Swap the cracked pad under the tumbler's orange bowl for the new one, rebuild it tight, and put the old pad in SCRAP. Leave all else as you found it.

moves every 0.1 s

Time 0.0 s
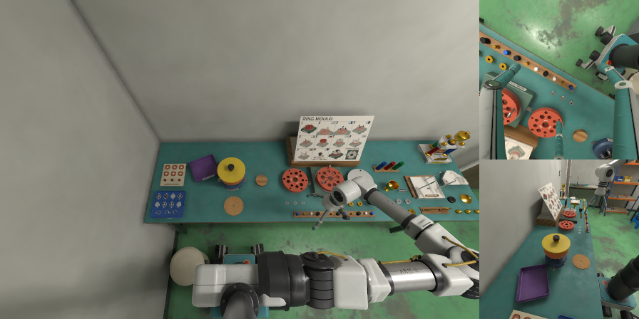C560 R602761321500600500400500499175t500404700i583548700m417548700e643648253

R498499499
B505499506
B518497520
B534494537
B545492548
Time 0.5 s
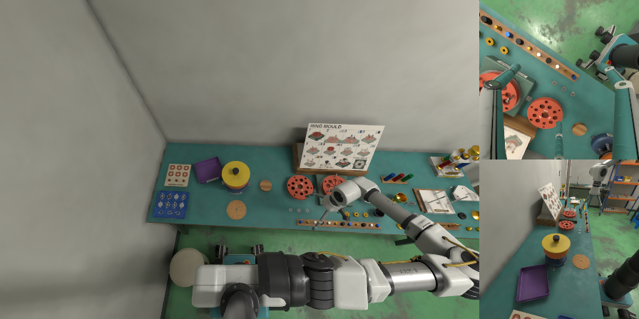C560 R603760322500600501400500499175t500404700i583548700m417548700e644648249

B546492549
B537494541
R498497497 B521497524
hold
hold
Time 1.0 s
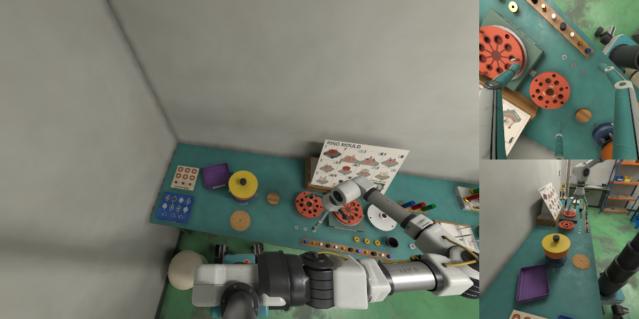C561 R601761320500600500400500499175t500404700i583548700m417548700e642648252

hold
hold
hold
hold
hold
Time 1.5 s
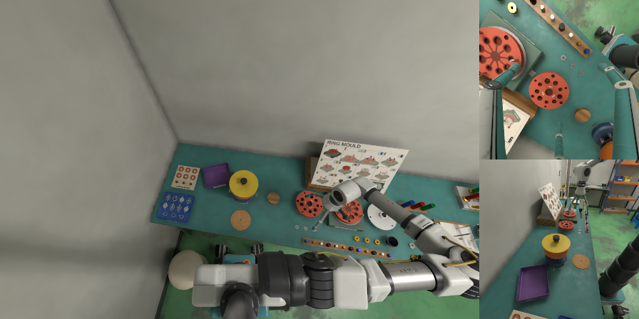C560 R602760321500600500400500499175t500404700i583548700m417548700e643648253

hold
hold
R498498500
R491494502t500506500i495497500m505497500
R483490505t500512500i490494500m510494500
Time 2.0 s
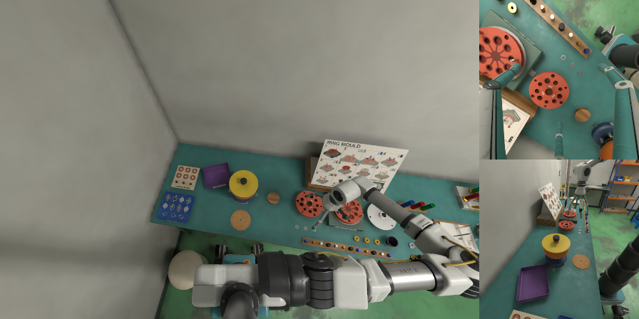C560 R602760321500600500400500499175t500405700i582547700m418547700e643649253

R472488510t500512500i490494500m510494500
R465487513t500511500i491495500m509495500
R459489515t500511500i490495500m510495500
R457489517t500511500i490495500m510495500
R456491516t500511500i491495500m509495500
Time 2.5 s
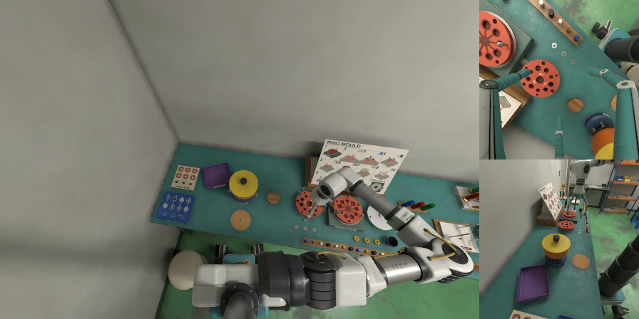C560 R586756327500600500400500499134t500427700i563537700m437537700e642661260

R456491517t500511500i491494500m509494500
R456492516t500511500i491494500m509494500
R455491516t500511500i490494500m510494500
R455491517t500511500i490495500m510494500
R455492517t500511500i490494500m510494500
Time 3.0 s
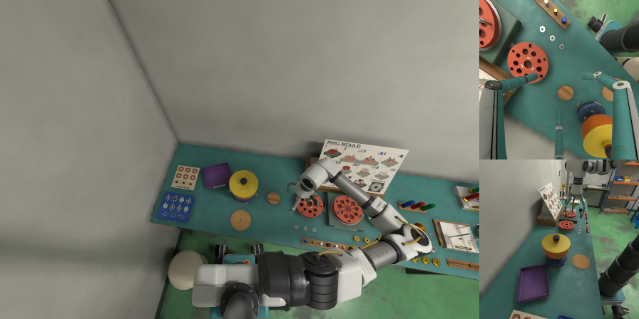C560 R570753333500600500400500499103t500443700i551529700m449529700e636679274

R456492517t500512500i490494500m510494500
R456492516t500512500i490494500m510494500
R456492516t500512500i490494500m510494500
R456492516t500512500i490494500m511494500
R456492516t500505500i489494500m511494500
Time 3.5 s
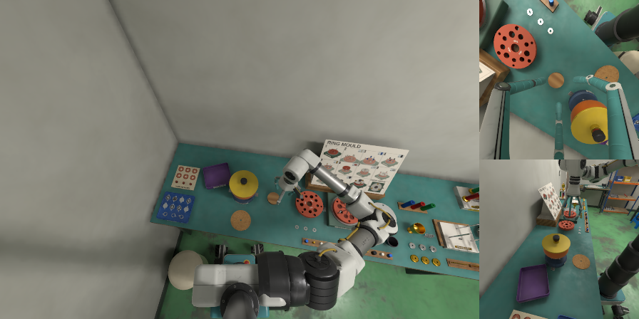C560 R553750340500600500400500499066t500462700i535520700m465520700e624691291

R455491516t500506500i495497500m505498500e470512537
R455491516i495497500m504498500e472502538
R456491517t500506499i495497499m505497499e472498537
R456492517t500502500i498499500m502499500e472495536
R456492516e472492535
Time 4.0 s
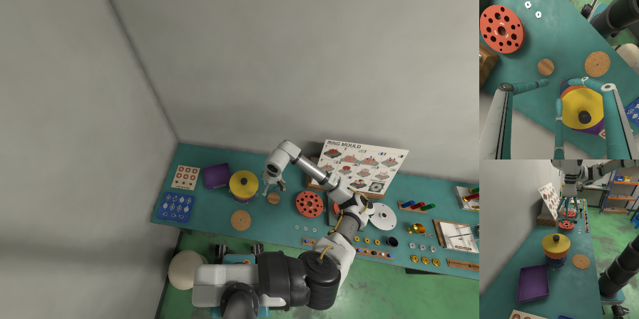C561 R534747348500600500400500499048t500469699i526515699m474515699e611694307

R456492516t500499500e471492533
R456492516e468494531
R456492516e468491530
R456493516e468489529
R457493516e467490527
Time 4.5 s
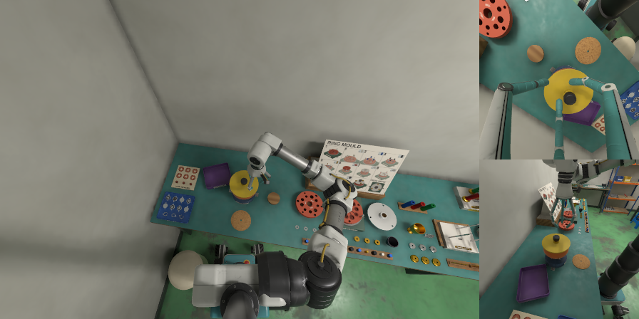C561 R518744354500600500400500499050t500469699i527515700m473516700e597691321

R458495516
R463498513
R470501510
R481503505
R490503502
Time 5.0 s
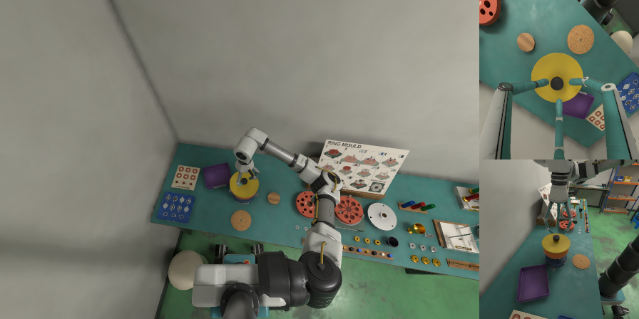C561 R505744360500600500400500499050t500469699i527515700m473516700e585689329

R497502500
hold
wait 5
R498498498
hold
hold
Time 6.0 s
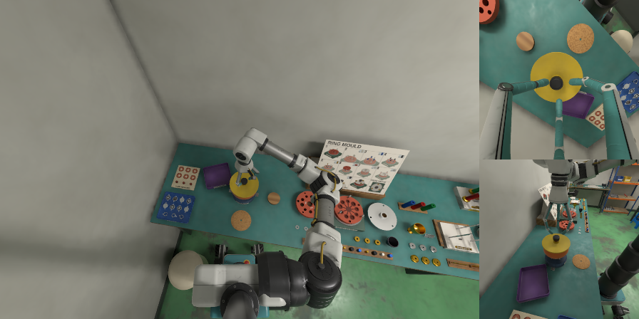C561 R504744360500600500400500499050t500469699i527515700m473516700e585690329

hold
hold
R501506501
R503513502
R504521502
R503523502t500502500i497498500m503498500
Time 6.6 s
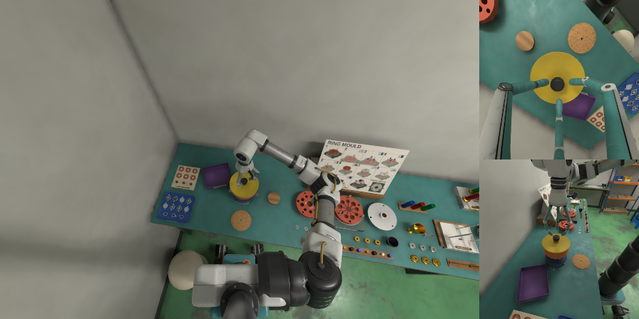C561 R505748361500600500400500499050t500469699i527515700m473516700e586691328

R501520501t500505500i495497500m505497500
R500516500
Rt500504500i495497500m505497500
R499504499t500504500i495497500m505497500
Rt500504500i495497500m501499500
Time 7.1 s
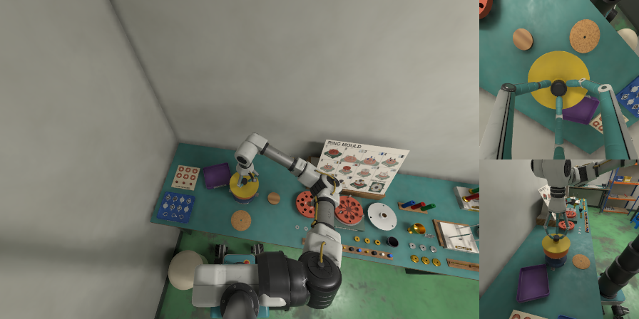C561 R505754361500600500400500499036t500475699i520511700m479512700e586694326

Rt500504501i495497500
Rt500504500i499500499
Rt500502500i496498499m505497499
Rt500506497i490494496m512493496
Ri490494497m511493497
R500500499500488500500t500506498m510494497
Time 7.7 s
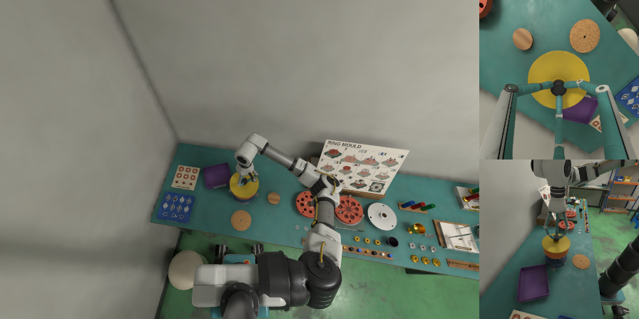C561 R505754361500600500400500499028t500479699i516509699m481511699e586693327

R501501499500467500500t500504500i492496498m509495498
R501501499500448500500t500505499i491495497m510495497
R501501500500436499500t500505499i490493497m512495497
R501501500500431499500t500507498i490489496m515496496
R500501500500430500500i490486495m518498495
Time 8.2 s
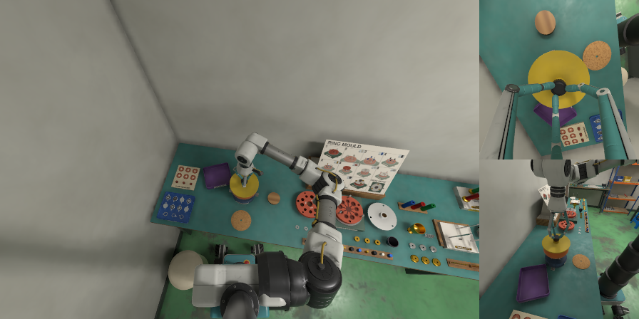C561 R505754362500600500421500439026t500483698i510517698m479501698e587689328

R501501499500429500500t500508497i490483495m519500495
R501501499500429500500t500509497i490480495m521501495
R500500499500429500500t500510497i492477495m522504495
R501500499500429500500t500510497i494475494m522506495
R500499499500429500500t500512497i494474494m523506494
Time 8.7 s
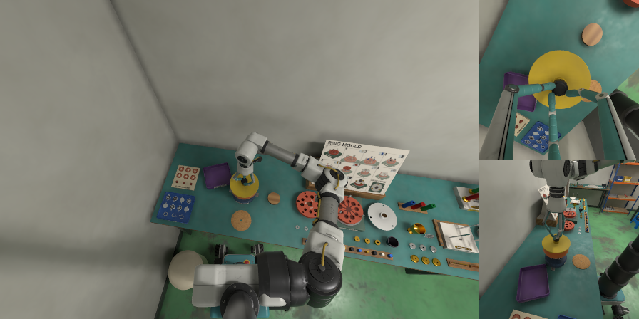C561 R505754362499600500507500400027t500484697i502522697m480492697e589684330

R500500499500429500500t500513496i491474493m524505493
R501500500500429499500
R501500500500429500500
R500500501501429500500
R500500501500430500500
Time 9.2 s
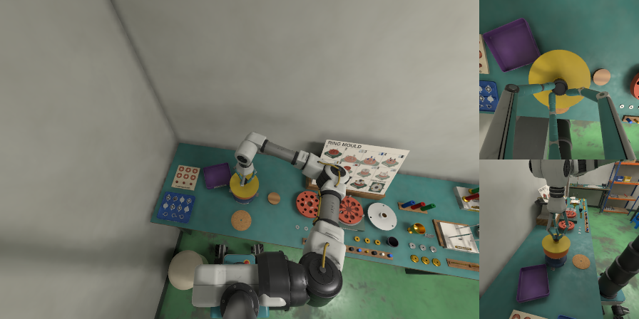C561 R505754362500600499583500444027t500484697i503522697m481493697e589679331

R500500501500430500500
R499500501500430500500
R499500501501430500500
R499500501501429500500
R498500500500429500500
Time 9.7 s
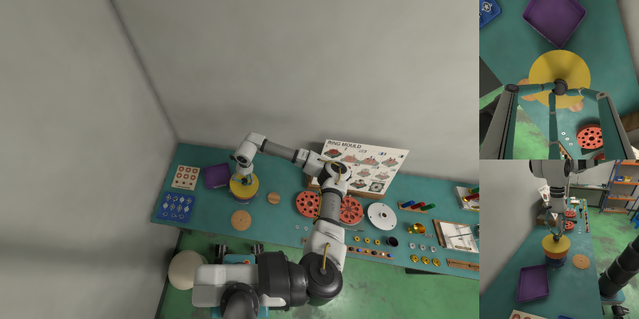C560 R505754362500600500588500547027t500484697i503522697m481493697e588675333

R498500500500429500500
R498500500500430500500
R498500499500430500500
R497500499500430500500
R497500499500429500500
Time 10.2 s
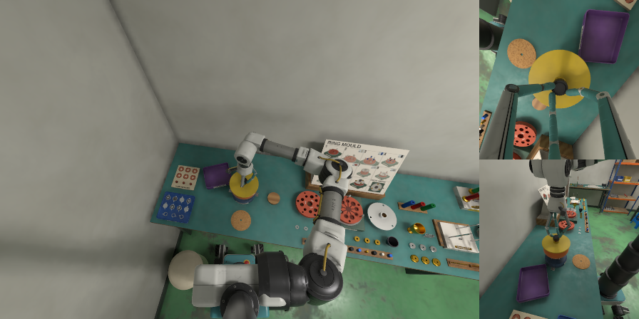C561 R505754362500600500520500598027t500484697i503522697m481493697e588672334

R497500498500429500500
R497500498500429500500
R497500498500441500500
R497500498500462500500
hold
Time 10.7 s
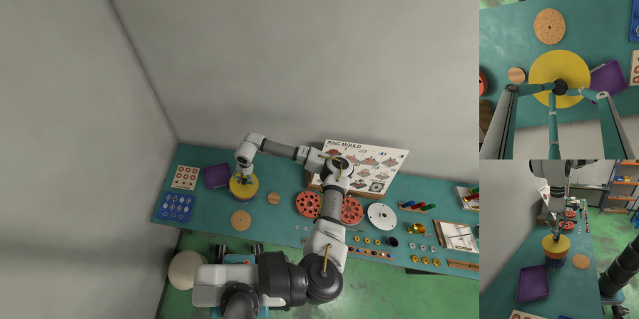C561 R505754362500600500430500572027t500484697i503522697m481493697e588669334

R497500497
hold
hold
Ri487477492m522501493
Rt500504498i496482495m514505496
Rt500488502i513492501m497515501
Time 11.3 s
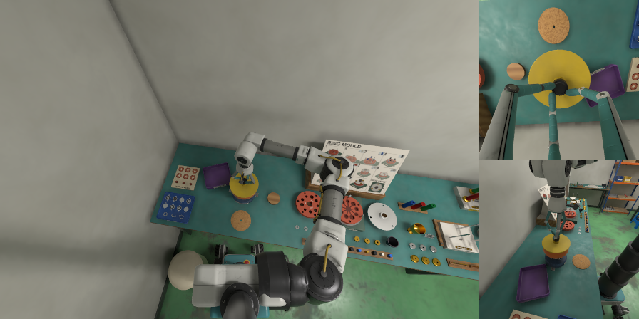C561 R505754362500600500427500568027t500483697i504522697m481493697e588669334

Rt500477502i527500502m484522502
Rt500475503i530503503m481525503
Ri525504501m485518502
Rt500496500i510500500m496508500
Ri502498500m501502500
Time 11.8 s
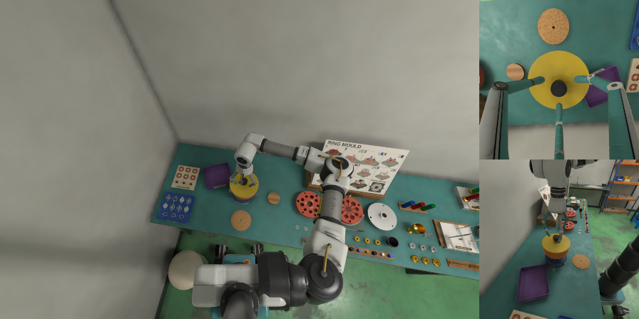C561 R505754361500600500426500568071t500459699i537521699m464521699e588669334

Rt500501500
hold
Ri499500500
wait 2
R499499499500522500500t500505500i496498500m504498500
R499499499500544500500
R499499499500562500500t500505500i496497500m504498500
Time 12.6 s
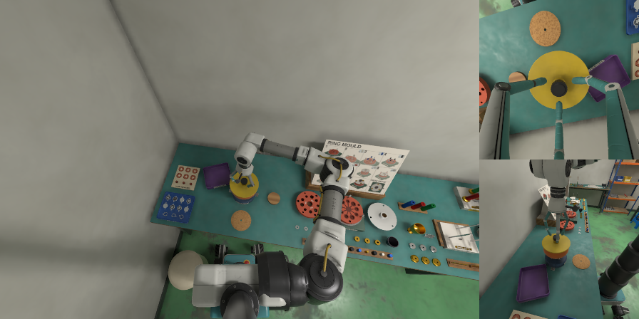C561 R505754361500600500441500580062t500463700i533519700m468519699e588670334

R499499499500568500500t500505500i496497500m504497500
R499498499500570500500i496497500m504497500
R499499499500570500500t500504499i495498499m505497499
R499499499500570500500t500510498i487493497m512493497
R499499499500570500500t500503500i497498500m503498500
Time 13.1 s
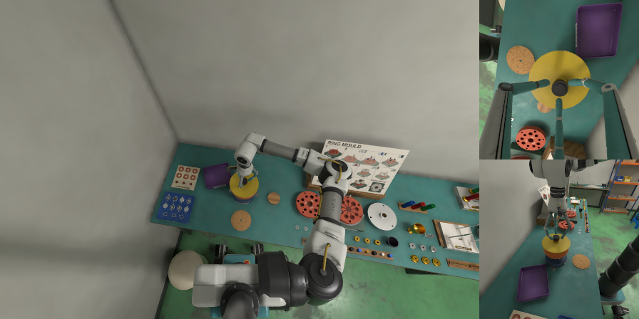C561 R505754361500600500542500591039t500473698i522513698m478513698e588673333

R499499499500570500500t500498501i502501501m498502501
R499499499500570500500m494504502e502506497
R499499499500570500500
R499499499500570500500
R499499499500570500500
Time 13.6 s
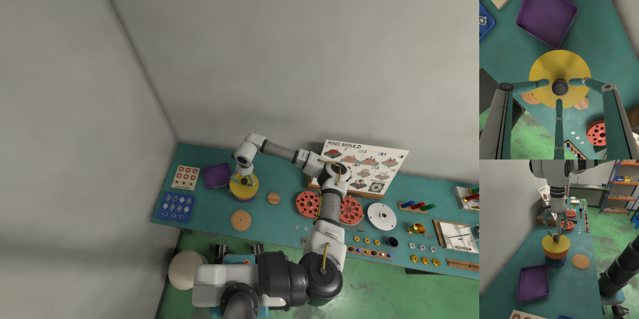C561 R505755361500600500599501514049t500469700i527515699m473516700e588677332

R499499499500570500500
R499499499500570500500
R499499499500570499500
R499499498500570499500
R499499499500570499500
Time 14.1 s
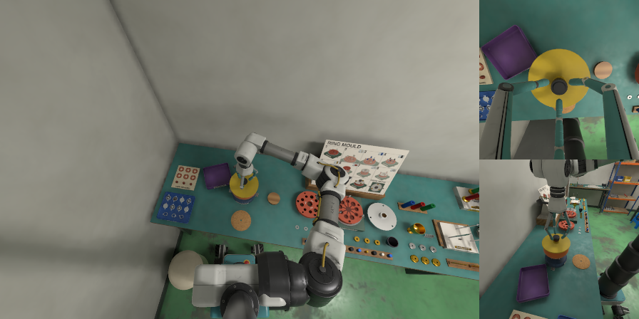C561 R505755361500600500566500424049t500469700i527515699m473516700e588681331

R499499499500570500500
R499499499500570500500
R499499499500570500500
R499499499500570500500
R499499499500570500500
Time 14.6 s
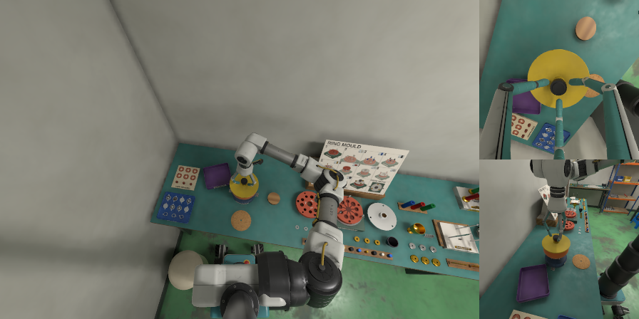C561 R505755361499600500472500404049t500469700i527515699m473516700e588686329

R499499498500570499500
R499499499500570499500
R498499499500570500500
R498499499500570500500
R499499499500569500500
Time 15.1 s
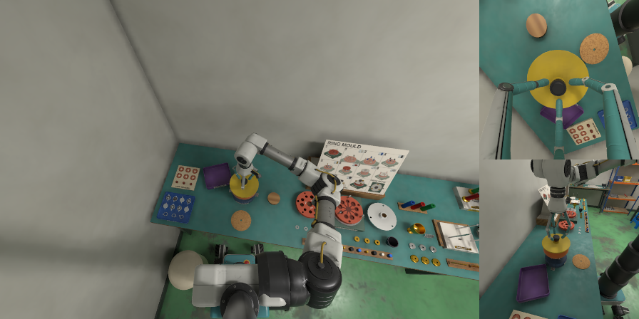C561 R505755361499600500404499471049t500469700i527515699m473516700e586692327

R499499499500560499500
R499499499500549499500
R499499499500541500500
R499499499500534500500e493524490
R499499498500523500500
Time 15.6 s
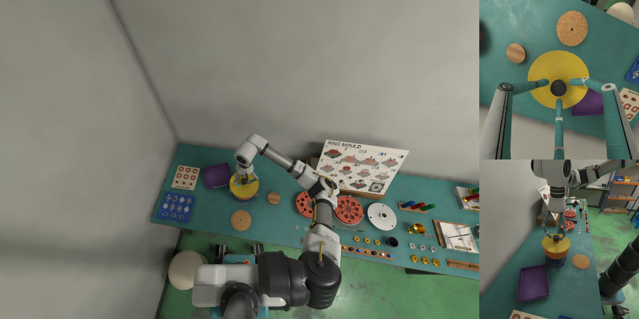C561 R505754361500600500406500535049t500469700i527515699m473516700e584697325

Re494519492
hold
hold
hold
R499500499
R500501500
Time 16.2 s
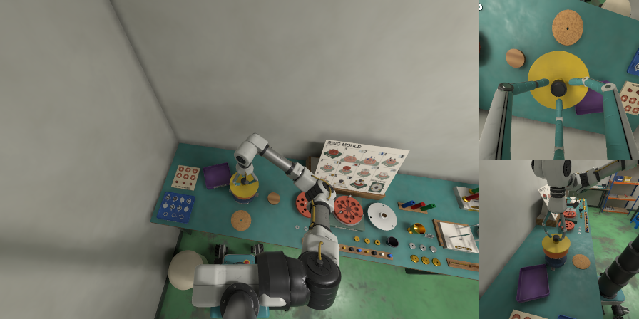C561 R505754361500600500409500541049t500469700i527515699m473516700e583702323

R500502500
R500502500
R500501500
hold
hold
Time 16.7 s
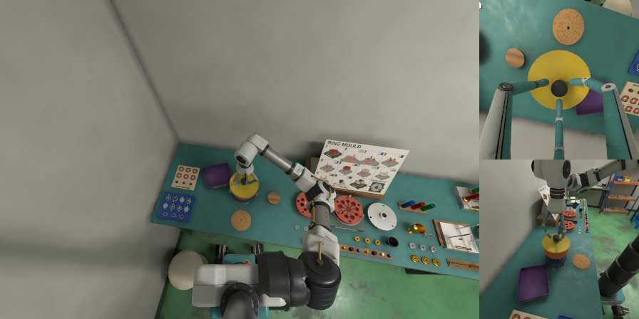C561 R505755362500600500409500541049t500469700i527515699m473516700e583702323

hold
Rt500503500i498499500m502498500
Rt500505500i496498500m504497500
Rt500505500m504497500
Rt500505500i496498500m504498500
Rt500505500i496498500m504498500
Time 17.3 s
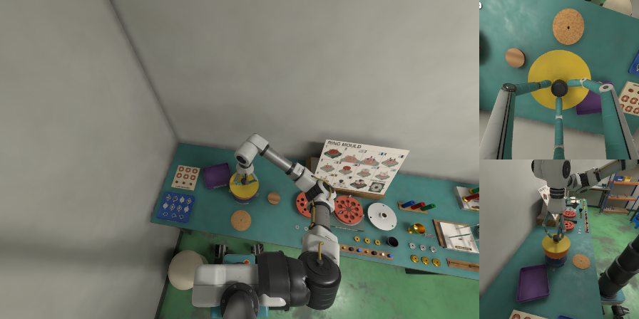C561 R505755362500600500409500541038t500475700i522513699m478512699e583702323

Rt500505500i496498500m504498500
Rt500505500i496498500m504498500
Rt500503499i496497499m505497499
Rt500510496i487492495m514492495
Rt500517494i478487491m523487491
R499499499500501500500t500519493i475486490m525486490
hold
Rt500518494
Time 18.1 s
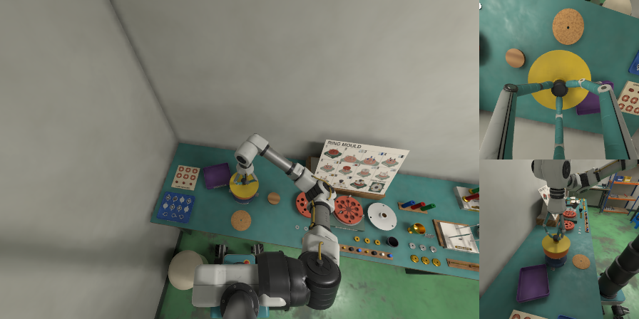C561 R505755362500600500409500542031t500480698i520511699m481512699e583702323

hold
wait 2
R498498499500477500500
R498498499501454500500
R499498499501436500500
R499498499500434500500
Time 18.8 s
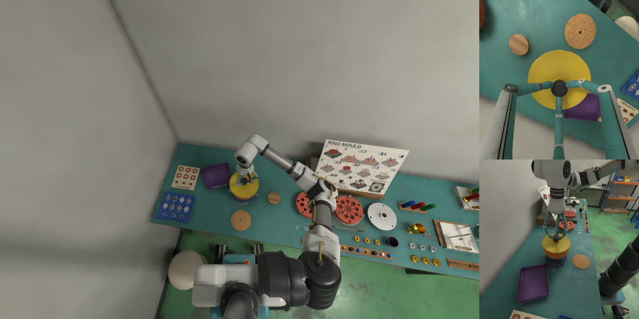C561 R505755362500600500400500504031t500479698i519512699m480511699e584699324

R499498499500451500500
hold
hold
R498498498500497500500
Ri478485491
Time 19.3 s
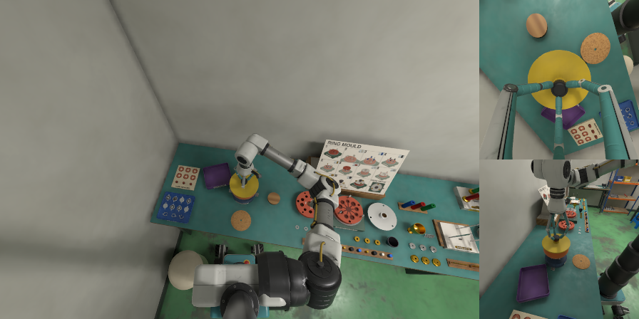C561 R505755362500600500407500462031t500479698i519512699m480511699e585696325

hold
hold
R499498498500478499500
R499498499500456500500
R499498499500439500500t500518495m526488490
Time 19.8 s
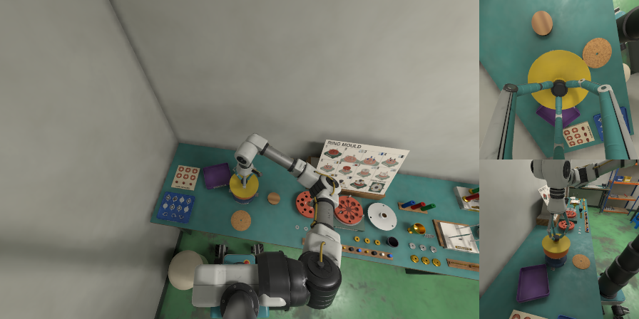C561 R505755362500600500416500445031t500479698i519511699m480510699e585694326

R499498499500433500500
R498498499501431500500
R498498499501430500500
R498498499500430500500
R499498499500430500500
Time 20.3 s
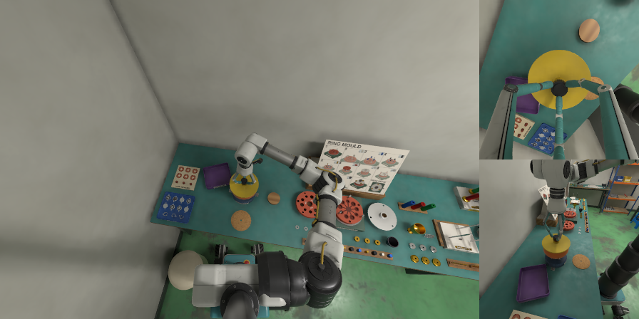C561 R505755362500600500488500401031t500479699i519511699m481511699e587688328

R498498499500431500500
R499498498500431500500
R498498498500431500500
R499498498500430500500
R499498498500430500500
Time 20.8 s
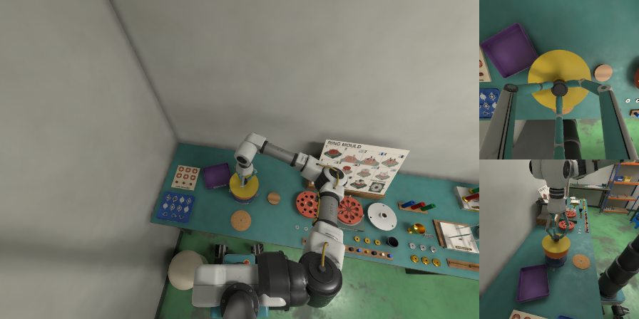C561 R505755362500600500582500443031t500479699i520511699m481511699e587683330

R499498498500430500500
R499498498500430500500
R499498498500431500500
R499498498500431500500i476487491m524486491
R499498498500431500500
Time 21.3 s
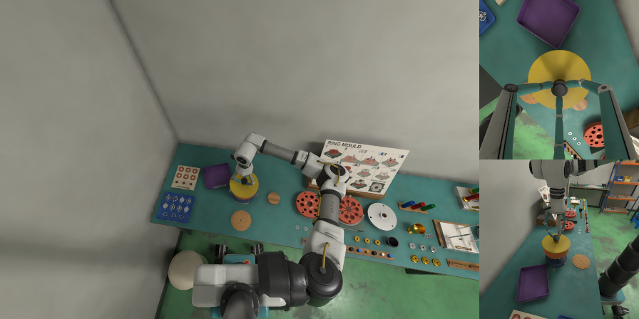C561 R505755361500600500596500528031t500479699i520511699m481511699e588678332

R499498498500430500500
R499498498500430500500
R499498498500430500500
R499498498500430500500
R499498499500430500500t500517495i477485491m526487490
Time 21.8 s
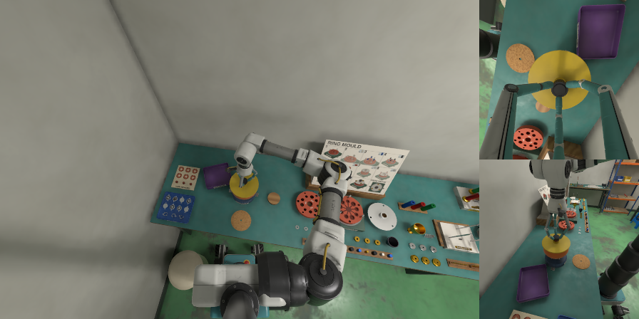C561 R505755361500600500530500595031t500480699i519512699m480511699e588674333

R499498499500431500500
R499498499500431500500
R499498499500434500500
R499498499500452500500
R499499499500473500500
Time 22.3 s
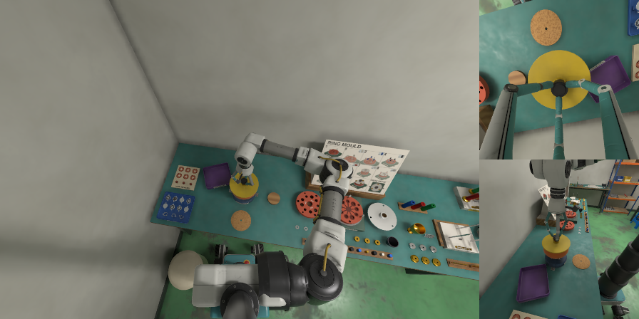C561 R505755361500600500434500575031t500479699i519512699m480511699e588671333

hold
hold
hold
hold
R498498499500502500500t500509498i489492496m514494496
R499498499500507500500t500501500i500500501m500500501
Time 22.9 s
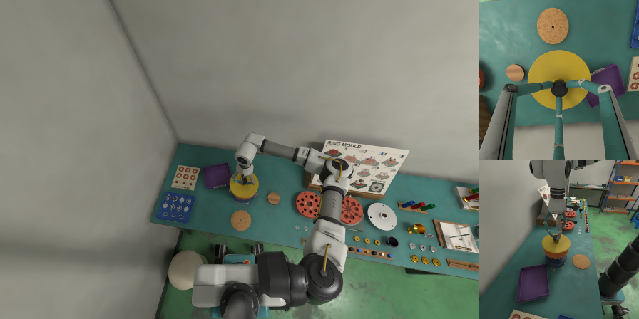C561 R505755361500600500428500569031t500479699i519512699m480511699e588671333

R499498499500525500500t500499500i501501500m499500500
R499499499500545500500t500499500i501501500m499501500
R499499499500561500500t500498499i501501499m498501499
R499500499500567500500t500498499i502502499m498501499
R499499499500569500500t500497500i503502500m497501500
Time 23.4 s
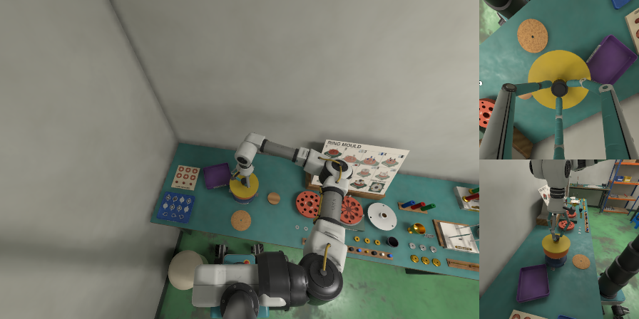C561 R505755361500600500479500598038t500476698i522513699m477513699e588673333

R499499499500570500500i502501500m498501500
R500499499500570500500t500497501
R500499499500570500500i501500500
R499499499500570500500
R499499499500570500500t500499500
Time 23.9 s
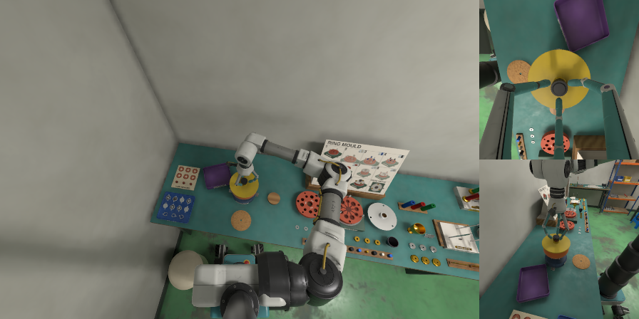C561 R505755362500600500571500571043t500472699i524514699m475514699e589677332

R499499499500570500500
R499499499500570500500
R499499499500569500500
R499499499500569500500
R499499499500570499500
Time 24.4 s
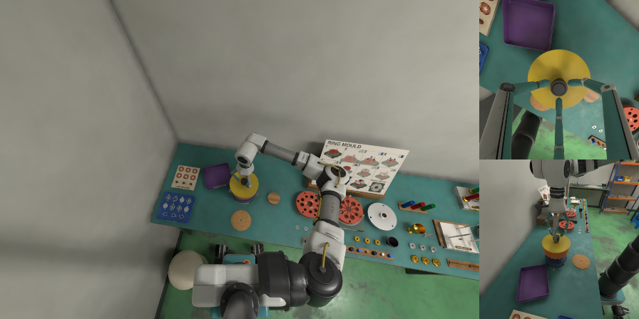C561 R505755362499600500599501490044t500472699i524514699m475514699e588681331

R499499499500570500500
R499499499500570500500
R499499499500570500500
R499499499500570499500
R499499499500570499500
